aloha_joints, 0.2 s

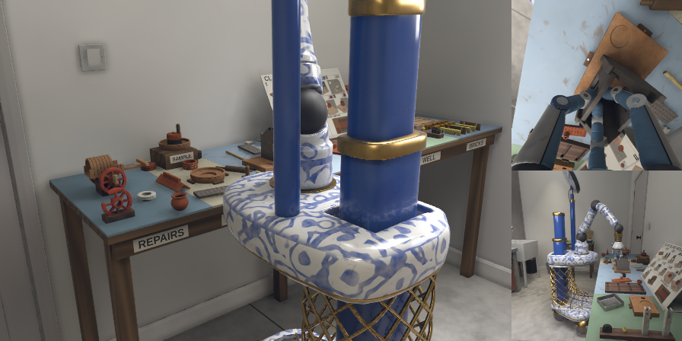R joints 28 25 -12 108 9 46 -43, 411 -263 98, 2 1 -100, 100 -2 2, 12, tips 0 -10 147, 14 9 148, -13 9 147. Torso joints 435. Base. Camera -728 720 442, 77 -57 -29, -60 -80 -3
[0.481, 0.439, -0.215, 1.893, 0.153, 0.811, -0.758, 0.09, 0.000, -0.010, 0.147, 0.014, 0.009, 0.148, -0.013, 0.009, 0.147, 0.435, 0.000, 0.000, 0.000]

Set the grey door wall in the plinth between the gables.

[0.483, 0.447, -0.213, 1.897, 0.156, 0.799, -0.761, 0.00, 0.000, 0.007, 0.138, 0.010, -0.004, 0.144, -0.010, -0.003, 0.143, 0.435, 0.000, 0.000, 0.000]
